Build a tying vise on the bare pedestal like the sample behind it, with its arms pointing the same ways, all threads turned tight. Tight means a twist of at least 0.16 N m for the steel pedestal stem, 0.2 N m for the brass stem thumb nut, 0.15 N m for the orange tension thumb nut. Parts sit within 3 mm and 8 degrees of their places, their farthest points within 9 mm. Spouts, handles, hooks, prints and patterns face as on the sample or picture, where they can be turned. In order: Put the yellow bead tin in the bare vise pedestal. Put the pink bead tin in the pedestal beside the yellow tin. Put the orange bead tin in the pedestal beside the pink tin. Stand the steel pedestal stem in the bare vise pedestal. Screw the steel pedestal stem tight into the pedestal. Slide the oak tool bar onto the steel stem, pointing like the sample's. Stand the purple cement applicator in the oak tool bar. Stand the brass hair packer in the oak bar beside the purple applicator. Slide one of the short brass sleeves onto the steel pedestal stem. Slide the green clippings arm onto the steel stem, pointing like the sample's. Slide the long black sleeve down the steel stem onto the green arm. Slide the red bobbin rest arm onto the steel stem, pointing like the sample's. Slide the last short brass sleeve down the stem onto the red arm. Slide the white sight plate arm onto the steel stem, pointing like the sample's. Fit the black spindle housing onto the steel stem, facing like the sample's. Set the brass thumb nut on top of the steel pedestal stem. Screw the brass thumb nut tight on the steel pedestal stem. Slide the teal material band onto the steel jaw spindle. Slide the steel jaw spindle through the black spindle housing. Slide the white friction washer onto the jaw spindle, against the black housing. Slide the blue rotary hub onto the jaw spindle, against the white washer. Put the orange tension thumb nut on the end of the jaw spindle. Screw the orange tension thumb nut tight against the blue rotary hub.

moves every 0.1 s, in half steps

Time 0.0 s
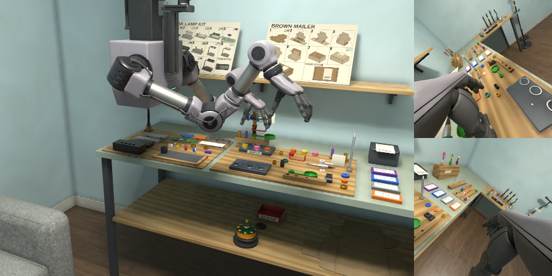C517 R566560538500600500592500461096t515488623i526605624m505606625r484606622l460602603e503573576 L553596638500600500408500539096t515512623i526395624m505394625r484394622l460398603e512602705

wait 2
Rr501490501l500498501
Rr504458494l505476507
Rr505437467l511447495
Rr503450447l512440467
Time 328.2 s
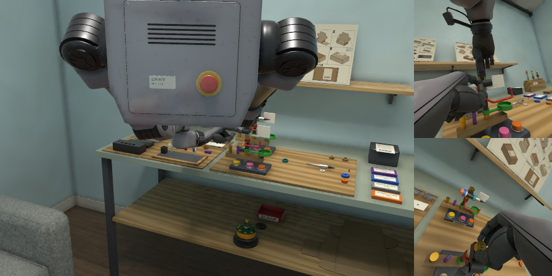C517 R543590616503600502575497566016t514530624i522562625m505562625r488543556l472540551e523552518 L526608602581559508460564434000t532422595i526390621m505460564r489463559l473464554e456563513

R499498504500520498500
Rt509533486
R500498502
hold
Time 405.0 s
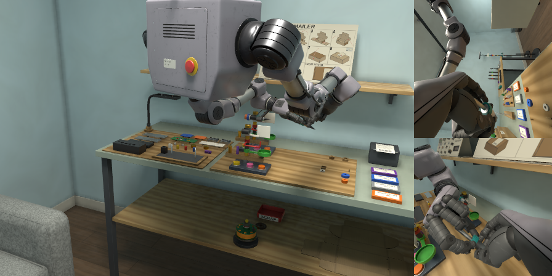C517 R607589620450585486490510599011t515532625i522559625m505557624r488543556l472540551e580550545 L600587620586550490488538592025t515475624i522435625m505436625r488457556l472460551e502572591

Lr500501505l501502505
Rt504528489i499484493m500490495 L486494502t500502500r500500506l501502506
Rt504527490i499485494m500491496 L465484505r500501506l500501504
Rt504526491 L449474505l500500503
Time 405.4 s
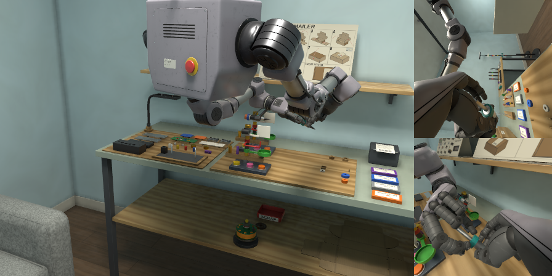C517 R607589620450585486490510599011t515532625i522559625m505557624r488543556l472540551e580550545 L597586620586550491488538592037t515480624i523428625m505428625r489459563l473463557e499574591

Rt504525491i499486494m500492496 L443470504r500501503l500500502
Rt504524491 L445472504
Ri499487495 L449476503
Rt504524492m500492497 L465482503
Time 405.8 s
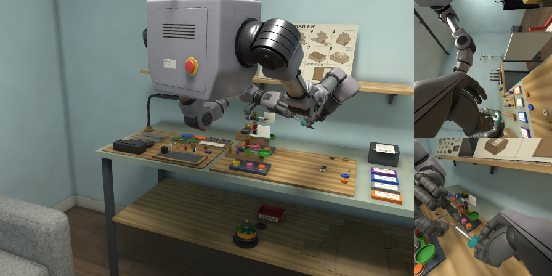C517 R607589620450585486490510599011t515532625i522559625m505557624r488543556l472540551e580550545 L585580621586550491488538592037t515479624i523428625m505428625r489460566l473462559e490578591

L486492502
L498498500498502498500
hold
hold
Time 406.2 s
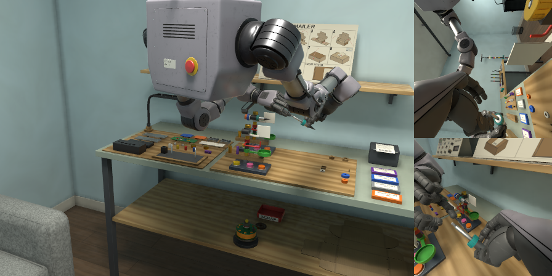C517 R607589620450585486490510599011t516532625i522560625m505557625r488543556l472540551e580550545 L583579621586549490489538592037t515479624i523428625m505428625r489460566l473462559e488578592

hold
Rt503523492i499487495 Lt499501500i500498500m500501499
Lt499508501i501489502m500512492
Lt499520502i502478502m500522478
Lt500528499i502474499m500526460
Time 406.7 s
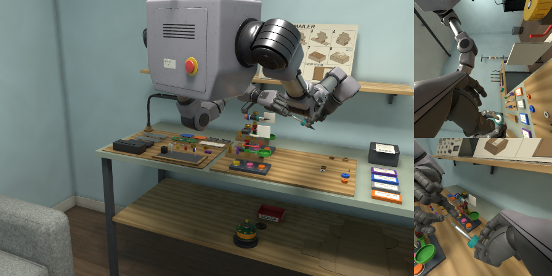C517 R607589620450585486490510599011t515532625i522560625m505557625r488543556l472540551e580550545 L583579621586549490489538592046t514488626i524415628m505441615r489460566l473462559e488578592

Lt501524497i502480497m500514462
Lm500504477
Lm500502492
Lm500501495
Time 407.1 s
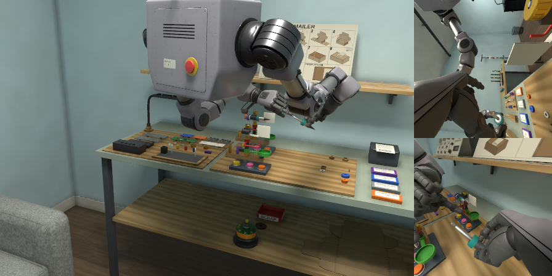C517 R607589620450585486490510599011t515532625i522560625m505557625r488543556l472540551e580550545 L583579621586549490489538592071t515512623i526396625m505456578r489460566l473462559e488578592

Li500502501
L500482500t500497501i500507501
L500458500t500493501i499510501
L500442502t500490501i499510500
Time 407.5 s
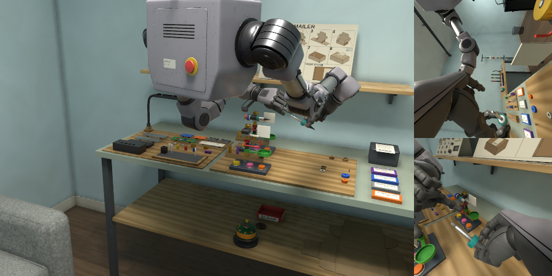C517 R607589620450585486490510599011t515532625i522560625m505557625r488543556l472540551e580550545 L583575621586549490489538592065t515509624i525403627m505456574r489460566l473462559e488578593

L500440502t500489501
L500456500t500490498i500506497
Lt500490493i500508493
Lt500489488i500509488
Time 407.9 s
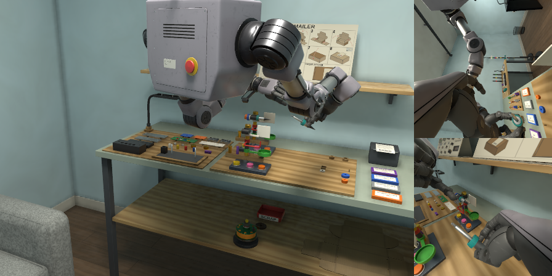C517 R607589620450585486490510599011t515532625i522560625m505557625r488543556l472540551e580550545 L583566621586549490489538592045t516494622i524414623m505456574r489460566l473462559e490576594

L502500500t500490486i500509487
Rt502523492 Lt500490490i500509491
Lt500494497i500502499 B499499498
Lt500497500i500503499m500500499r500500499 B497496488
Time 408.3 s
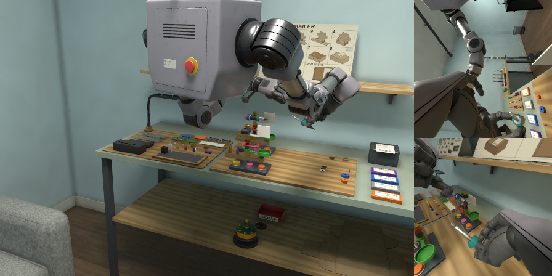C517 R607589620450585486490510599011t515532625i522560625m505557625r488543556l472540551e580550545 L583566621586549490489538592027t516482609i523425611m505456574r489460566l473462559e490576594

Lt500497500m500501500r500500501 B494492472
Lt500497499r500500501 B491487454
Li500503499 B487483441
Lt500497499i500504499m500500499r500500499 B485481434
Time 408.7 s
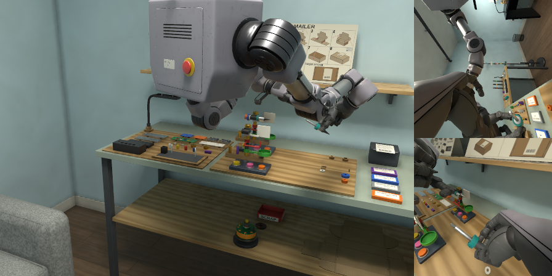C517 R619589600449586493502510599011t514532625i522560625m505557625r488543556l472540551e583550529 L596566604585549479500538592022t516479609i523427610m505457574r489460566l473462559e500576588

Lt500501500i500501500m500499500r500500499 B485481433
Lt500501500i500501500 B486482436
Lt500495498i499506498m500500499r500500499l500500499 B488485446
L498500502t500499500i500501500m500500501r500500501l500500501 B492489461
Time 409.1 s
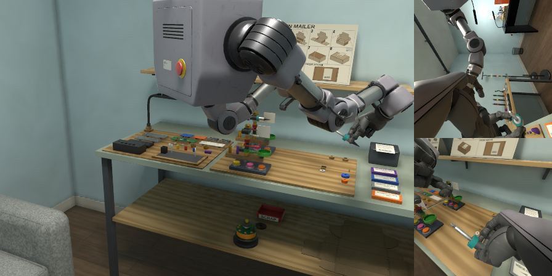C517 R634589565448586502521510597011t514532625i522560625m505557625r488543556l472540551e585550502 L612566573579549464517539591020t516478608i523430609m505456574r489460565l473462559e515576576

Li500499501m500500501r500500501 B496494478
Lm500500501l500500501
hold
hold
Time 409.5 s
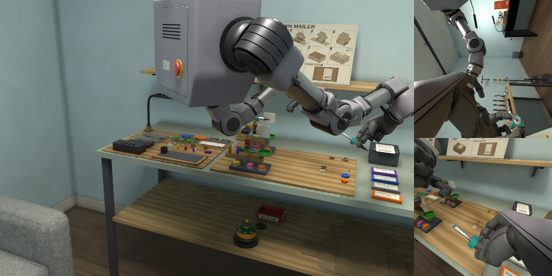C517 R636589559448585504524510596011t514532625i522560625m505557625r488543556l472540551e585550497 L614566567578549461521538590020t516478609i523429610m505456575r489460566l473463560e517576574

hold
hold
hold
hold
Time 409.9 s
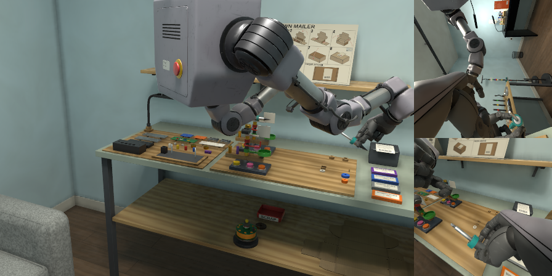C517 R636589559448585504524510597011t514532625i522560625m505557625r488543556l472540551e585550497 L614566567578549461521538590020t516478609i523429610m505456575r489460566l473463560e517576574

L503514510494482511500
L507532523490464525500
L509556538485450536500
L513570548484444540500
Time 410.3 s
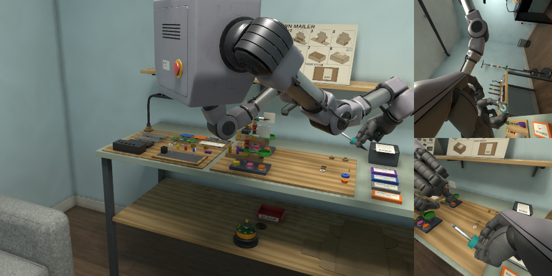C517 R636589559448585504524510596011t514532625i522560625m505557625r488543556l472540551e585550497 L616575574575562477488547588020t516478609i523429610m505456575r489460566l473463560e514579571

L516582555484442542500
L518586555484442540500
L518590555484440542500
L518590555484440540500
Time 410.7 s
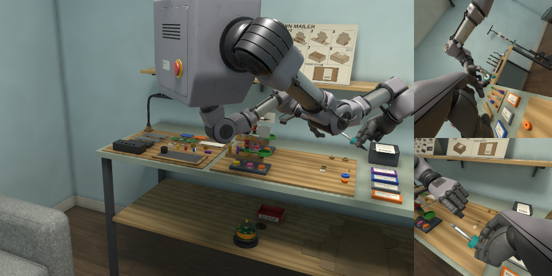C517 R636589559448585504524510596011t514532625i522560625m505557625r488543556l472540551e585550497 L619594586559581496442546567020t516478609i523429610m505456575r489460566l473463560e511581565

L518586555486442540500
L520590555486442540500
L521588553486442540500
L521590553484442542500
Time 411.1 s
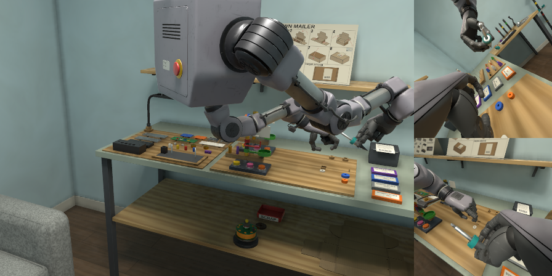C517 R636589559448586504524510596011t514532625i522560625m505557625r488543556l472540551e585550497 L622613598532595505410529531020t516478609i523429610m505456575r489460566l473463560e517579561

L521592553484440542500
L519586547486442540500
L514572530489452535500
L510550518492464527500
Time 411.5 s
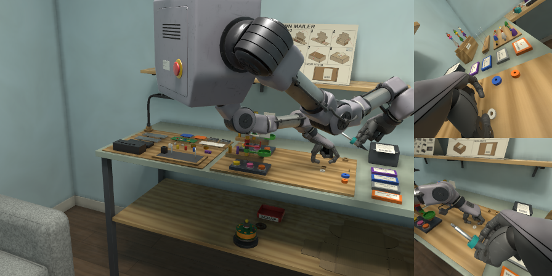C517 R636589559448586504524510596011t514532625i522560625m505557625r488543556l472540551e585550497 L624630606505600501400505494020t516478609i523429610m505456575r489460566l473463560e528572564

L505526509496478516500
L501508504
hold
hold
